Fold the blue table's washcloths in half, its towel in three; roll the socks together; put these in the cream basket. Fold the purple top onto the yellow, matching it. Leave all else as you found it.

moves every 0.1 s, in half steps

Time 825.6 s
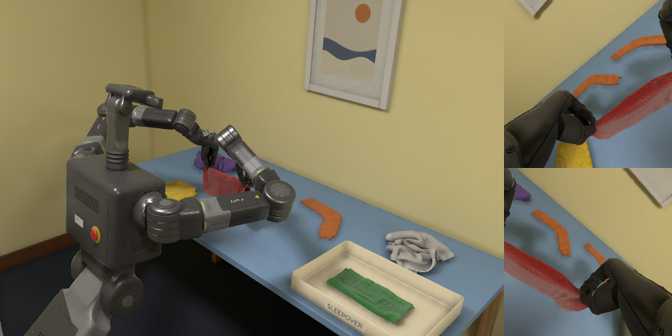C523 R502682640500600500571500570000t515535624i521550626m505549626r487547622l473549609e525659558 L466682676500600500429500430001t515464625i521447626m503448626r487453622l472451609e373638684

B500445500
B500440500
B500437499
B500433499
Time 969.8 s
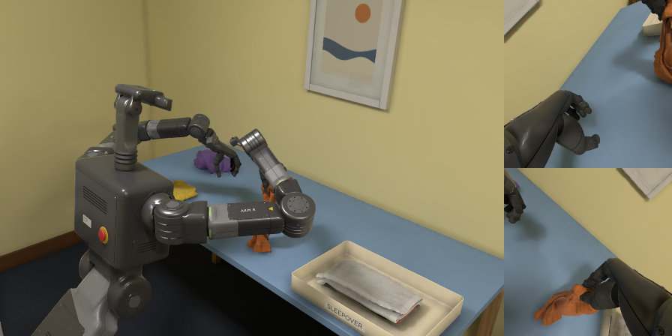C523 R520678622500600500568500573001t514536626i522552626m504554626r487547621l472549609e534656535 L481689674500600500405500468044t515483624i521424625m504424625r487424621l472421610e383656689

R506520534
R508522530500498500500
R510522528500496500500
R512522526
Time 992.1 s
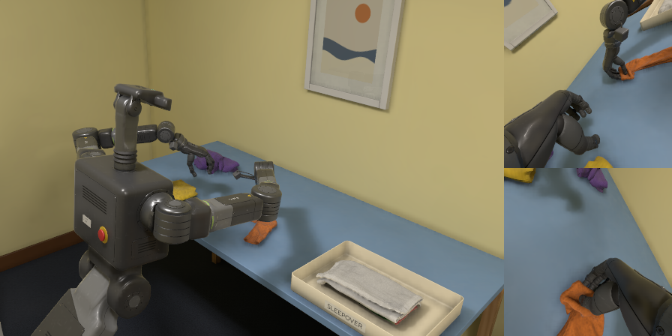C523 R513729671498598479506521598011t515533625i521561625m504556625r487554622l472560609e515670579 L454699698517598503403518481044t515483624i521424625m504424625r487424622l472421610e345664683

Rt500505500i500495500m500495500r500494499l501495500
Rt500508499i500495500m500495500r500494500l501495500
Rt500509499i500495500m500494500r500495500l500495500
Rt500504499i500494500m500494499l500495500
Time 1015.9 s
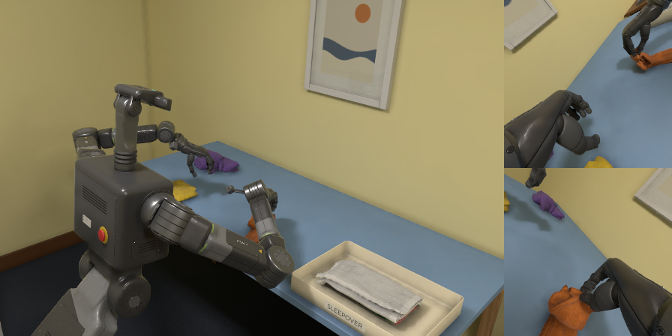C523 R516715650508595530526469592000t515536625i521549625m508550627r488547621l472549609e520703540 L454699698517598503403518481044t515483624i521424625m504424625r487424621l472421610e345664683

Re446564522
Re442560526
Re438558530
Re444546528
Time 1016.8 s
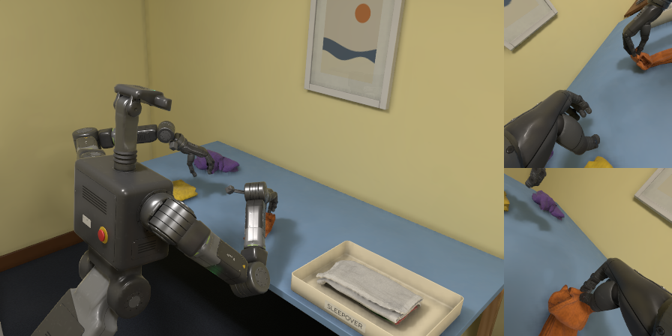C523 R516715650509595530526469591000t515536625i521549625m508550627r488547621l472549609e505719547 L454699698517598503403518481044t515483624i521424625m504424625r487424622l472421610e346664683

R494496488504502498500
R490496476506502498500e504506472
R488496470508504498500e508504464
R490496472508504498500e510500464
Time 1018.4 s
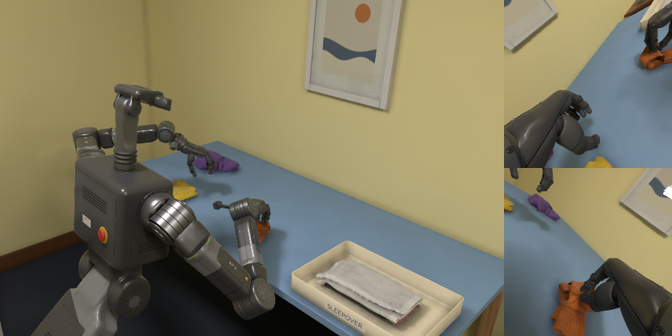C523 R509719635515591538532459586000t515536625i521549625m508550627r488547621l472549609e507720526 L454699698517598503403518481044t515483624i521424625m504424625r487424622l472421610e346664683

R496512488
R498504494
hold
hold
R500498498
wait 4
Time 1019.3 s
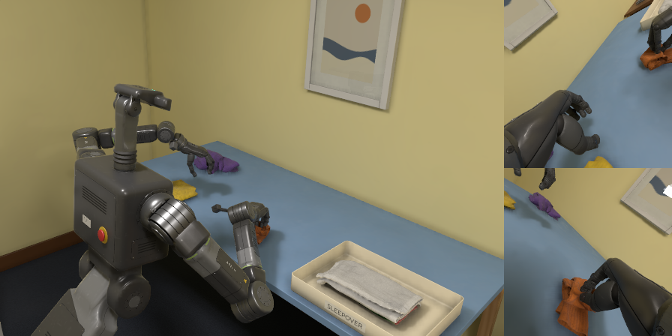C523 R509721634515591538532459586000t515536625i521549625m508550627r488547621l472549609e507720524 L454699698517598503403518481044t515483624i521424625m504424625r487424622l472421610e346664683

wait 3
Rt504534484i498483492m497488493
R500498496t502523490i499494497m496496496r499506501l498506501
R498500494498502502500t501502497i500510501m497510499r499515501l498514501
R498500492t500485500i500517500m499518499r499526502l500525500
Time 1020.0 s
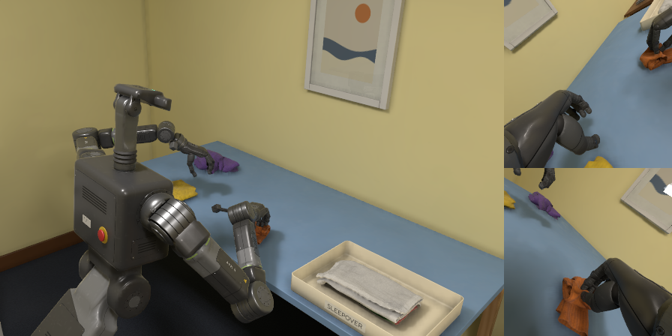C523 R508721633514592537533460586001t515540623i521555626m504555626r487557622l471558610e507720524 L454699698517598503403518481044t515483624i521424625m504424625r487424622l472421610e346664683

R498498494498500500500t500479501i500519500m500517499r500518500l501520499
R498498494498500500500i500516499m500512499r501509499
R498498494t500493500m500508499r501504498l501505499
R498498494498500502500i500503500l501502500
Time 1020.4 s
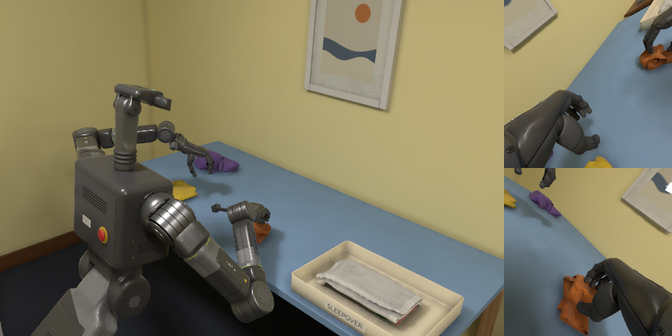C523 R508721632514592536533461586037t515520624i521573625m504572625r488572622l472575609e507720524 L454699698517598503403518481044t515483624i521424625m504424625r487424622l472421610e346664683

R500500494
R500498494r500501500
hold
hold
hold
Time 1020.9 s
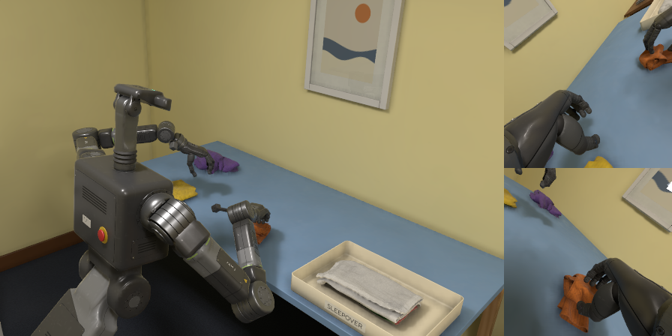C523 R508721632513592536533462586038t515520624i521573626m504573625r488573621l473576609e507720524 L454699698517598503403518481044t515483624i521424625m504424625r487424622l472421610e346664683

R496490490490500502500
R494482484484500506500e528476520
R494474488482500508500e538464526
R498476494484500506500e536462530
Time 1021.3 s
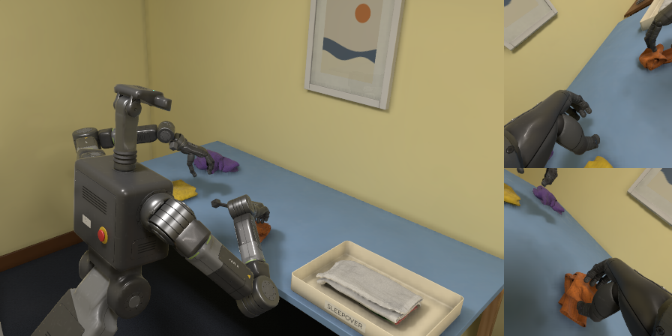C523 R507719630510596528534470589038t515520624i521573626m504573625r488573621l473576609e511716527 L454699698517598503403518481044t515483624i521424625m504424625r487424622l472421610e346664683

R502474498486500506500
R502474500486500506500
R502472504488500504500
R502472506488500504500
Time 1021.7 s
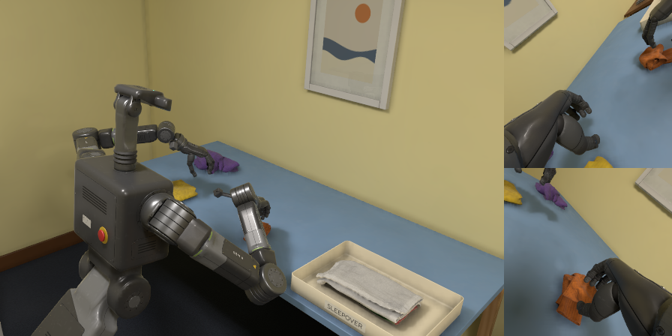C523 R507714630507598518535480592038t515520624i521573626m504573625r488573621l473576609e516711533 L454699698517598503403518481044t515483624i521424625m504424625r487424622l472421610e346664683

R502474508488500504500
R504472512488500504500e518466536
R506472516490500504500e524456534
R510472520490500504500e520456538
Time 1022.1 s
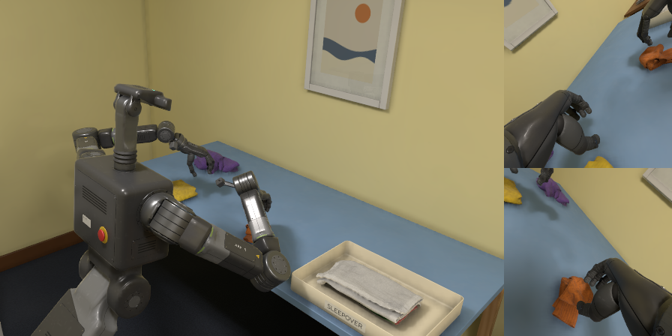C523 R508709632504599510535489593038t515520624i521573626m504573625r488573621l473576609e519704541 L454699698517598503404518481044t515483624i521424625m504424625r487424622l472421610e345664683

R512472524488500506500e514464544
R512472528490500504500e512460544
R506482518494500502500e510470528
R502490506e504486510
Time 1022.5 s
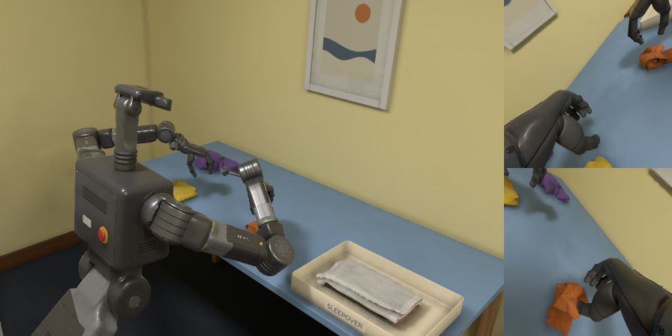C523 R510705637502600503536497593038t515520624i521573626m504573625r488573621l473576609e522697548 L454699698517598503403518481044t515483624i521424625m504424625r487424621l472421610e345664683

hold
hold
hold
R508510512492498504500t500497500i500503500m500503501r500503500l500503500
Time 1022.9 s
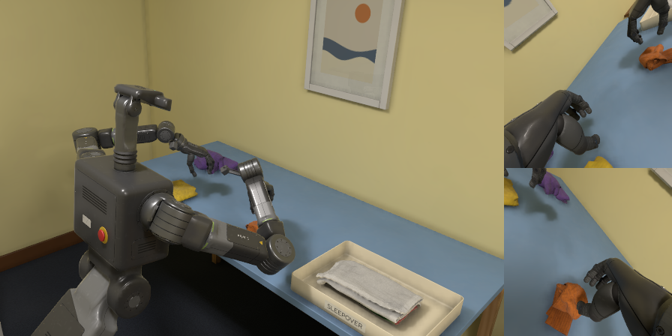C523 R510704637502600503536497593038t515520624i521573626m504573625r488573621l473576609e522696548 L454699698517598503403518481044t515483624i521424625m504424625r487424622l472421610e345664683

R514520526484496506500
R516526534480494508500
R514526532480494508500
R512528526480494508500
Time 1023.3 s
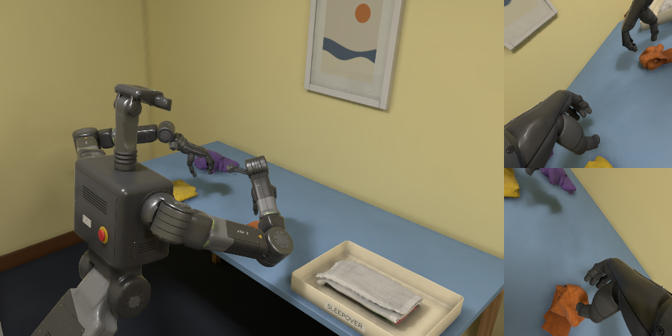C523 R512710643497599490532510594044t515518624i521576626m504576626r488576621l473579609e521694556 L454699698517598503403518481044t515483624i521424625m504424625r487424622l472421610e345664683

R510528520480494506500
R506530512480496506500
R504532506482496506500e498480522
R502534502488498504500e500486510
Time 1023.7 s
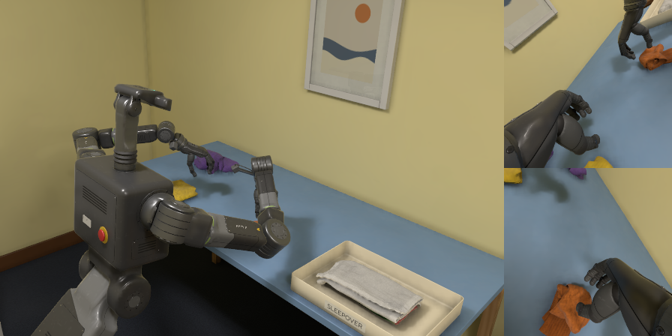C523 R513716646492597476528525593044t515518624i521576626m504576626r488576621l473579609e519691562 L454699698517598503403518481044t515483624i521424625m504424625r487424621l472421610e345664683

R502532500492500502500
R500536496494500502500
R498538494494500502500
R498538492496500502500
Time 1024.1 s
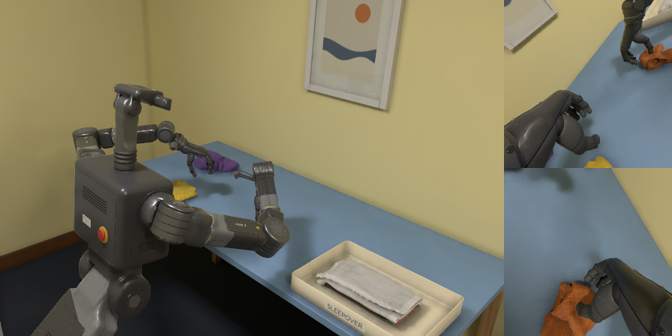C523 R514723646491595471527531591044t515518624i521576626m504576626r488576621l473579609e519691562 L454699698517598503403518481044t515483624i521424625m504424625r487424622l472421610e345663683

R498536492496500502500
R500524492
hold
hold
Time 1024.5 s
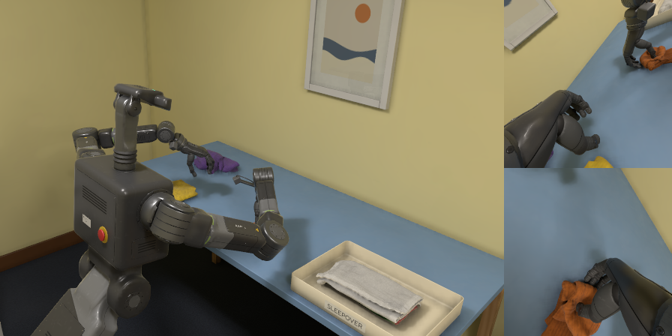C523 R513728645490595469527533591044t515517624i521576626m504576626r488576621l473579609e518693561 L454699698517598503403518481044t515483624i521424625m504424625r487424622l472421610e345663683

Rt500503500i500497500m500497500r500498500l500498500
Rt500506500i500494500m500494500r500495500l500495500
hold
Rt500505500i500494500m500494500r500496500l500495500
Rt500504500i500494500m500494500r500496500l500495500
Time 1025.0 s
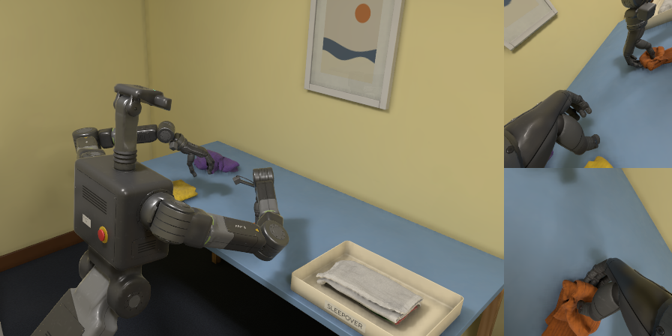C523 R513729645490594469527533590033t515522624i521570626m504570626r488571621l473573609e518693561 L454699698517598503403518481044t515483624i521424625m504424625r487424622l472421610e345663683

Rt500504500i500494500m500494500r500496500l500495500
Rt500505500i500494500m500494500r500496500l500495500
Rt500506500i500493500m500494500r500496500l500495500
Rt500506500i500493500m500494500r500496500l500495500
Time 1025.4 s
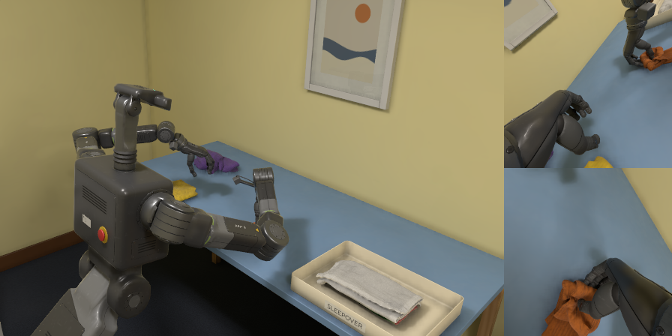C523 R513728645490594469527533590022t515525625i521562626m504563626r488566621l472567609e518693561 L454699698517598503403518481044t515483624i521424625m504424625r487424622l472421610e345663683

Rt500506499i500493499m500494499r500496500l500495500
Rt500507499i500493499m500494499r500496500l500495500
Ri500493499m500494499r500496500l500495500
Rt500506500m500495500r500496500l500495500
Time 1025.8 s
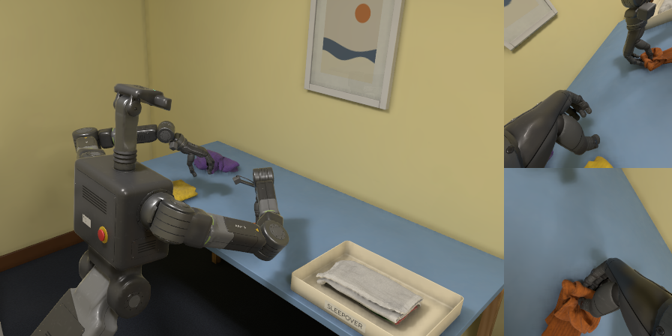C523 R513728645490594469527533591012t515528625i521556626m504556625r488562621l472561609e518693561 L454699698517598503403518481044t515483624i521424625m504424625r487424622l472421610e345663683

Rt500502500i500494500m500495500r500496500l500495500
Ri500494499m500494499r500496500l500495500
Ri500493498m500494499r500496500l500495500
Rt500503499m500494499r500495500l500494500
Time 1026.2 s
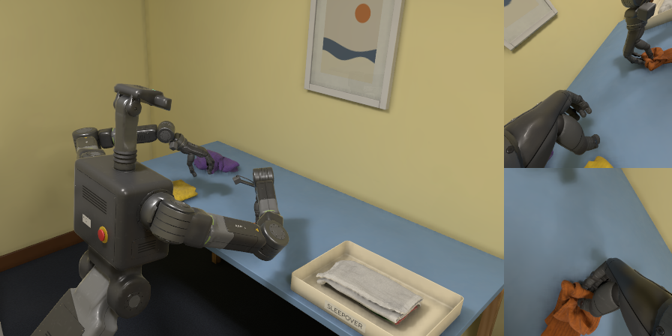C523 R513728645490595469527533591010t515526626i522551626m504552626r488557621l472555609e518693561 L454699698517598503403518481044t515483624i521424625m504424625r487424622l472421610e345663683

Rt501517496i499493498m500497498r500492500l501494500
Rt502529490i498488495m500495496r500492500
Rt504539485i497483492m501493495
Ri498482491m501491495
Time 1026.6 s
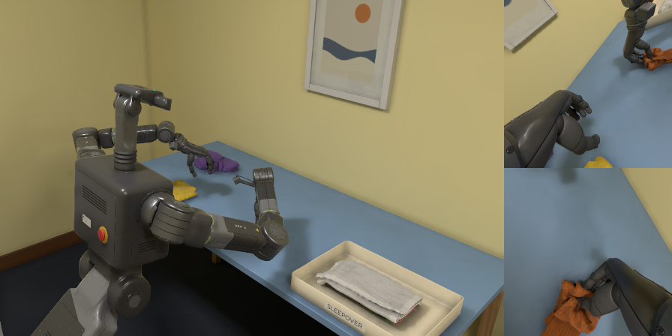C523 R513728645490594469527533591006t516529625i522551626m504551625r487548622l473549609e518693561 L454699698517598503403518481044t515483624i521424625m504424625r487424622l472421610e345663683

hold
Rt503536485i497481491m500490495
Ri499480491
hold
Ri498479491m501489495
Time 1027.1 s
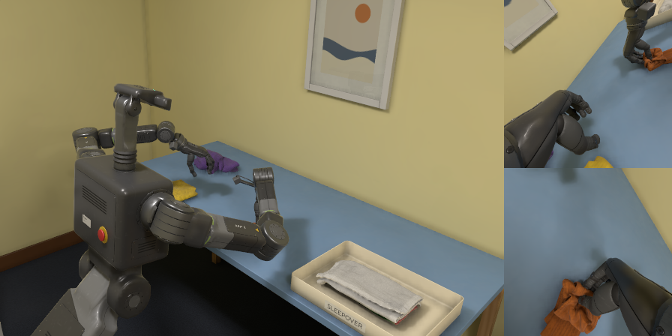C523 R513728645490594469527533591006t515531625i521552626m503552626r488548622l473549609e518693561 L454699698517598503403518481044t515483624i521424625m504424625r487424622l472421610e345663683

Rt504536485
hold
Rm502489494
Rt503538484i497480490
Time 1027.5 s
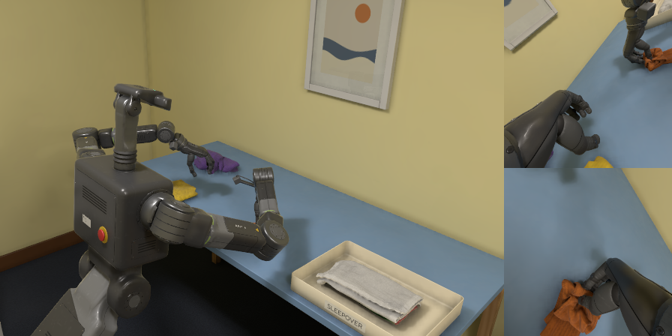C523 R513728645490595469527533591006t516530625i522551626m505551626r488548622l473549609e518693561 L454699698517598503403518481044t515483624i521424625m504424625r487424622l472421610e345663683

R498496496502500498500
R496482492508502496500t503538484
R494468488516504494500m498488494
R494460484520504494500
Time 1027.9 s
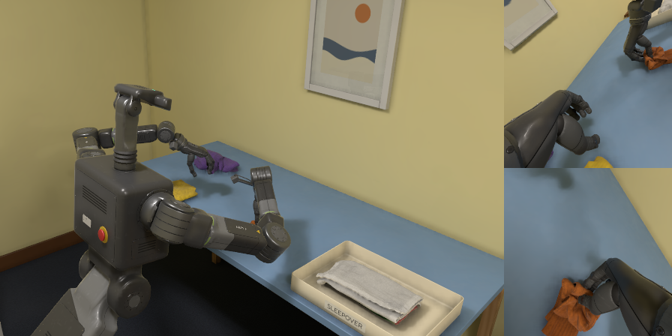C523 R513725644492597476530526592005t516531625i522552626m503551626r488548622l473549609e519693559 L454699698517598503403518481044t515483624i521424625m504424625r487424622l472421610e345663683

R494462484520504494500
R494462484518504494500e508508474
R496464484514506494500e506508480
R496464484510506496500
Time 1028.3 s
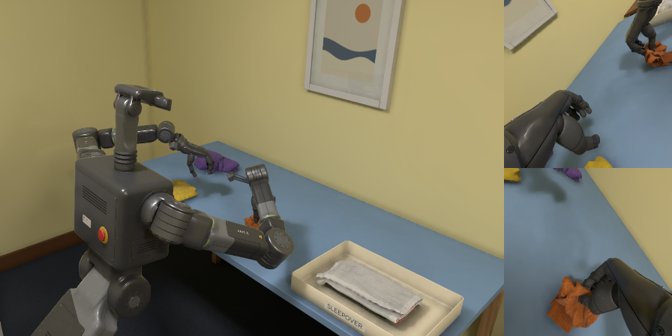C523 R512718641496599487534514593004t516532625i522552626m501550626r488547622l473549609e521694553 L454699698517598503403518481044t515483624i521424625m504424625r487424622l472421610e345664683

R498464482508508498500
R498464482506508498500
R500466480504510498500
R500466480504510498500
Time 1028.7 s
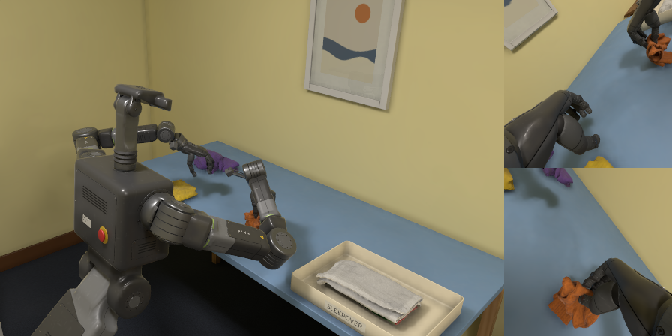C523 R512711638497600491539509591004t516532625i522553626m501550626r488547622l473549609e523693551 L454699698517598503403518481044t515483624i521424625m504424625r487424622l472421610e345664683

R502466478504508498500
R502466476504508498500
R502468474504508498500
R502468474506508498500
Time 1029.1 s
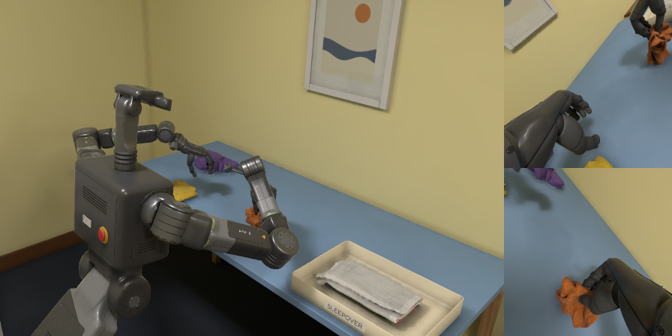C523 R512705634498600494545506589004t516532625i522553626m501551626r488547622l473549609e525691548 L454699698517598503403518481044t515483624i521424625m504424625r487424622l472421610e345664683

R504468474506510496500
R506468474504510498500
R506468472504508498500e504496488
R506468470504508498500e506494484
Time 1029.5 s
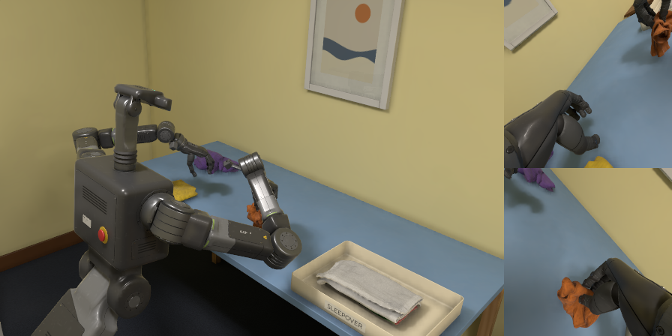C523 R513699629500600498550502587004t515532625i522553626m501551626r488547622l473549609e526689545 L454699698517598503403518481044t515483624i521424625m504424625r487424622l472421610e345664683

R506474472504508498500e510486480
R504484482e510484484
hold
hold
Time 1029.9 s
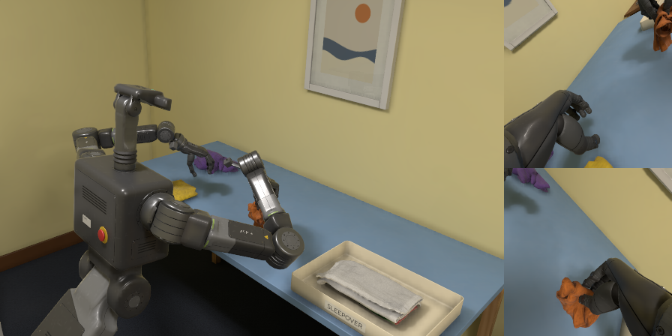C523 R514696626500600499553500585004t515532625i522552626m501551626r488547622l473549609e528687543 L454699698517598503403518481044t515483624i521424625m504424625r487424622l472421610e345663683

hold
hold
R500496498
hold
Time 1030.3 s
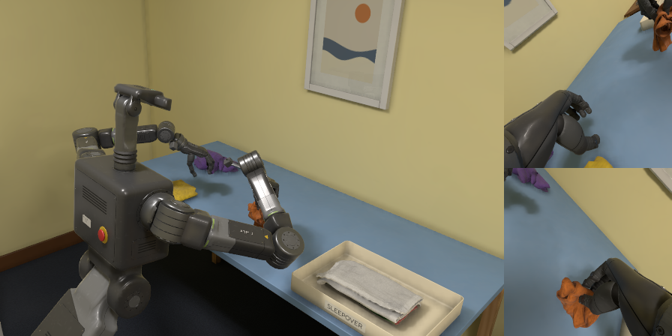C523 R514696627500600499553501585004t515532625i522552626m501551626r488547622l473549609e528687543 L454699698517598503403518481044t515483624i521424625m504424625r487424622l472421610e345663683

hold
hold
R500498498
hold
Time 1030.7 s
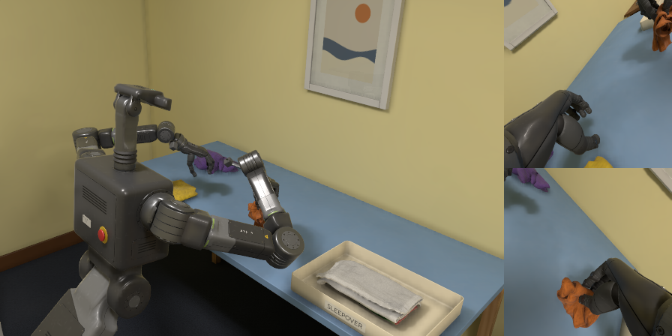C523 R514696627500600499553501585004t515532625i522552626m501551626r488547622l473549609e528687543 L454699698517598503403518481044t515483624i521424625m504424625r487424622l472421610e345663683

hold
hold
hold
hold
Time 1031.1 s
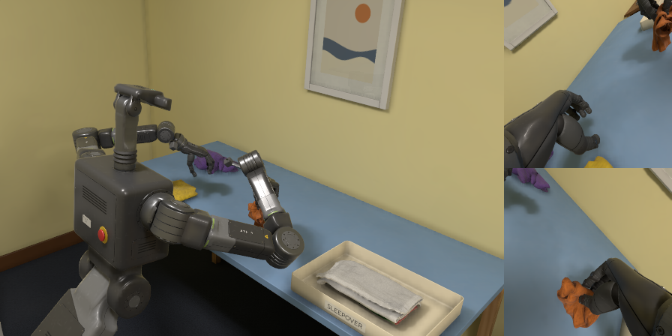C523 R514696627500600499553501585004t515532625i522552626m501551626r488547622l473549609e528687543 L454699698517598503403518481044t515483624i521424625m504424625r487424622l472421610e345663683

hold
hold
R508488482502504500500
R518480466502508500500
R524476456502510500500e516478462
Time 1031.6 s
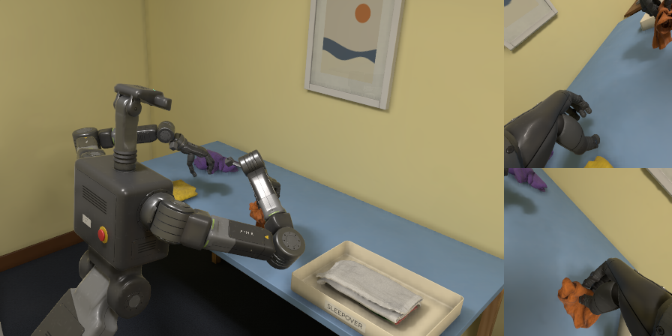C523 R515695624500600500555500584004t515532625i522552626m501551626r488547622l473549609e529686540 L454699698517598503403518481044t515483624i521424625m504424625r487424622l472421610e345663683

R526476456500512500500e518468458
R524476458500512500500e514470460
R524474458500510500500e508478464
R522476458500510500500
